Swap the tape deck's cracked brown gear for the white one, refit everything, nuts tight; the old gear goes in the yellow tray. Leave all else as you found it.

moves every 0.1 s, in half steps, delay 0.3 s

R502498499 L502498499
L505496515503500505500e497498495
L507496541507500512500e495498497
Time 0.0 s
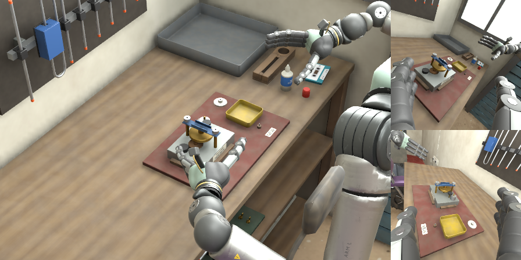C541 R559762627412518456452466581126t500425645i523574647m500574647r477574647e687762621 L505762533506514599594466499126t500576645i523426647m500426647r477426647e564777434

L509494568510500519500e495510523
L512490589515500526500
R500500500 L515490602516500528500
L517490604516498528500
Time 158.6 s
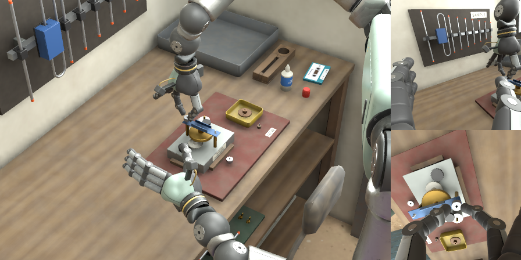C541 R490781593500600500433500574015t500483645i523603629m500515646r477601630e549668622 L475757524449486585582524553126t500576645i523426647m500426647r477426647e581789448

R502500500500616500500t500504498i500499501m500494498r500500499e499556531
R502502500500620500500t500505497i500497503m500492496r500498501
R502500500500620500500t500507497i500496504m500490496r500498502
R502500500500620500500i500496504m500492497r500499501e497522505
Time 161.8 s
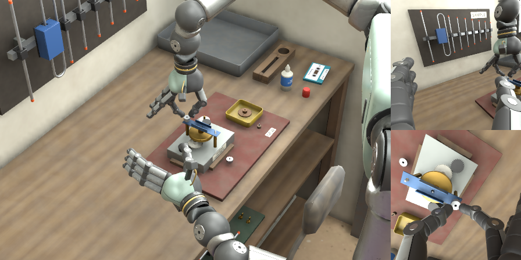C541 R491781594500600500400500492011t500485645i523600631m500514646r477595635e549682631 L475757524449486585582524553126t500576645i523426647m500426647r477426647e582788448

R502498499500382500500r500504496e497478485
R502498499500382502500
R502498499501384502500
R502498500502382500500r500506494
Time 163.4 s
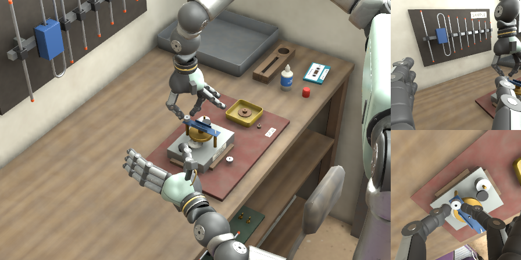C541 R491781594500600500588500548015t500483645i523602629m500516647r477598633e549674627 L475757524449486585582524553126t500576645i523426647m500426647r477426647e581789448

R502498499500384500500
R502500500500382500500
R502498499500382502500
R502498499500390502500r500506494
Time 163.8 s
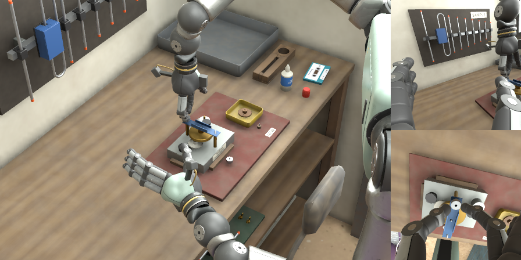C541 R491781594500600500518500598015t500483645i523602629m500516647r477598633e549674626 L475757524449486585582524553126t500576645i523426647m500426647r477426647e582789448

R502498500500430500500
R502498500500476500500r500504496
Rr500504496
hold
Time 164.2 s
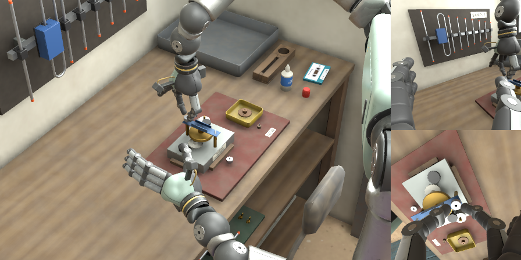C541 R491781594500600500440500580015t500483645i523602629m500516647r477598633e549670624 L475757524449486585582524553126t500576645i523426647m500426647r477426647e581789448

Rt500502500m500498500r500504496
R500504498t500505500m500495500
R500508498500508500500m500495500
R500506498500546500500t500505500m500495500e495530513
R502502499500588500500t500502499m500497499
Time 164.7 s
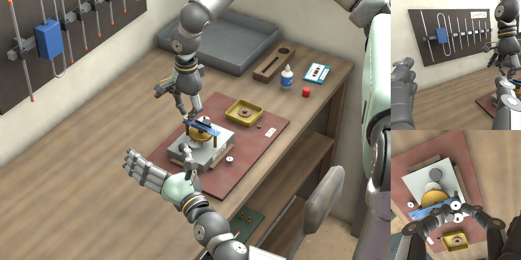C541 R491781594500600500436500577015t500483645i523602629m500515647r477598633e549669623 L475757524449486585582524553126t500576645i523426647m500426647r477426647e581789448

R502502500500608500500t500505498i500497503m500491496r500503498e498556528
R504502501500612500500i500495504m500490496r500501499
R504504501498614500500i500495505r500499500
R504502499499612498500t500505498m500491497r500498502e497522505
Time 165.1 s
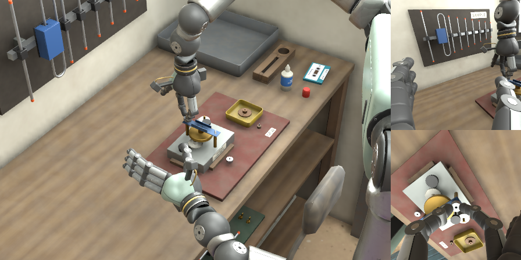C541 R490782594500600500475500597008t500487645i523602629m500513647r477598633e549677628 L475757524449486585582524553126t500576645i523426647m500426647r477426647e581788448

R505502497499612498500t500505498i500495504m500490497r500494504
R503504497500614500500t500505498i500495504m500490496r500494505
R503504497500612500500t500505498i500495504m500488495r500494504e497520503
R501504496498612500500t500505498i500496503m500487494r500494504
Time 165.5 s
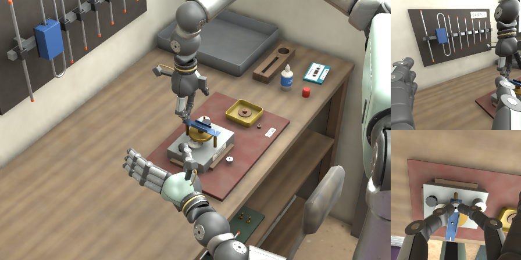C541 R490782594500600500555500583003t500489644i523597634m500510646r477598633e549682630 L475757525449487585582524553126t500576645i523426647m500426647r477426647e582788448

R501504496498612500500t500506498m500486494e497504497
R501504496498614500500t500507497i500499501m500485493r500494503
R501504496500614500500i500499501m500483492r500494503e497506497
R500504498498612500500t500508496i500498501r500493504e497498495
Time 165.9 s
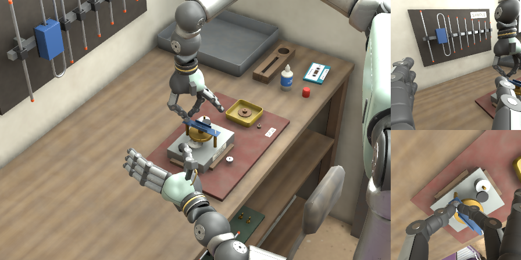C541 R491782594500600500599500515001t500491643i523592638m500510646r477590639e549685631 L475757525449486585582524553126t500576645i523426647m500426647r477426647e581788448

R499504498498610500500r500494503e497496495
R499504498500612500500r500494503
R498502500500612500500i500496502e497502497
R498502500498606500500i500496503
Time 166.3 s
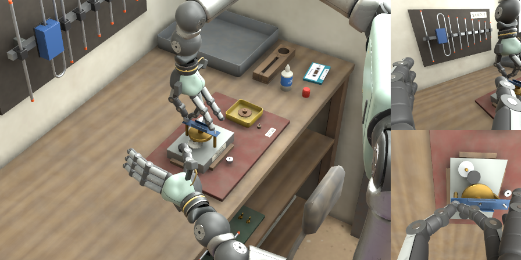C541 R491782594500600500583500445001t500491643i523591639m500510646r477584642e549685631 L475757524449486585582524553126t500576645i523426647m500426647r477426647e581789448

R498502501500568500500t500503498i500501500m500489494r500505498
R498500501t500495501i500510493m500500499r500514492
R498500501500506502500t500489502i500513490m500508501r500518489
R500498502500502502500t500487502m500510501r500516490
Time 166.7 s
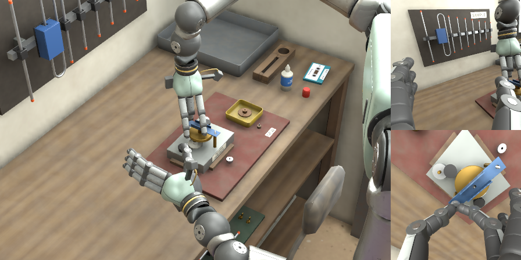C541 R491782594501600500511500401001t500491643i523587641m500510646r477579645e549686631 L475757524449486585582524553126t500576645i523426647m500426647r477426647e581788448

Rt500487502i500508493m500511501r500512491
Rt500494501i500507494m500507501r500507494
R502500499t500498500i500507494m500502500
R502506499i500505495m500499500r500504496
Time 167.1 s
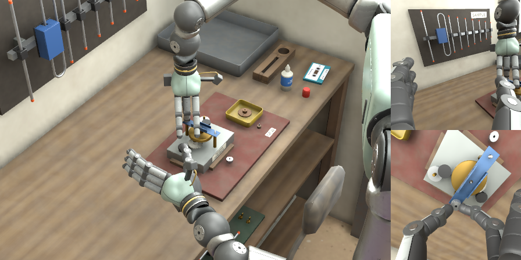C541 R490782594500600500506500400012t500484644i523595635m500514646r477596635e549686632 L475757524449487585582524553126t500576645i523426647m500426647r477426647e581788448

R502512499t500501500i500503497
R502510499r500503497
hold
hold
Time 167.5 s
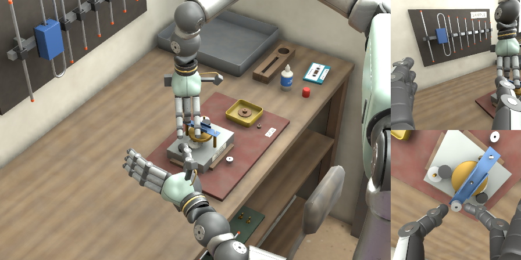C541 R491783594500600500506500400024t500479645i523601630m500520646r477600632e549686632 L475757524449486585582524553126t500576645i523426647m500426647r477426647e582788448

Rt500501500m500499500
Rt500505500m500496500
hold
Rt500505500m500496500
Rt500505500m500496500
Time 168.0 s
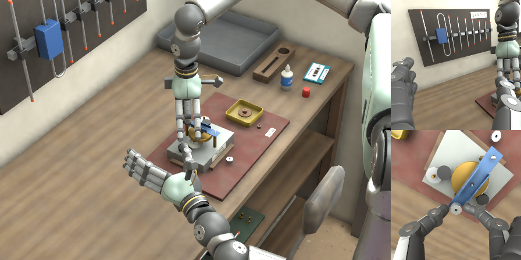C541 R491784594500600500506500400020t500480645i523602629m500518646r477599632e549687632 L475757524449486585582524553126t500576645i523426647m500426647r477426647e582788448

Rt500503499m500495498
Rt500510496i500496504m500484493r500501499
Rt500517492i500494505m500474487r500498502
R502498500500506500500t500519490m500472485r500495504
R502498500500534500500t500519491i500494505m500472486r500494504e497496495
R502498500500566500500i500494505r500494504e497488493
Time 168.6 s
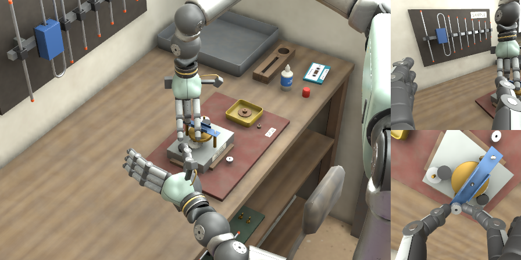C541 R491784594500600500506500400013t500484645i523602630m500515646r477599633e549687632 L475757524449486585582524553126t500576645i523426647m500426647r477426647e582788448

R502496499500580500500i500493505r500494504
R502496499500584500500t500515493m500475488r500493504e497504497
R500498500500584500500t500509496i500496503m500484493r500493504e497496495
R502498500500576500500t500507497i500495503m500487495r500494504
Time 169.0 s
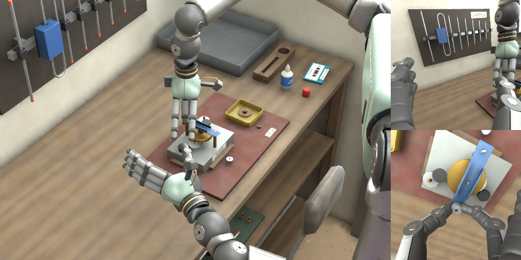C541 R491784594500600500473500404010t500486644i523594637m500514646r477591638e549686631 L475757524449486585582524553126t500576645i523426647m500426647r477426647e582788448

R502498500500550500500t500508497m500486495r500494503
R502498500i500498501r500496502
Rt500511496i500498501m500482493r500499500
Rt500513495i500498501m500479491r500498500
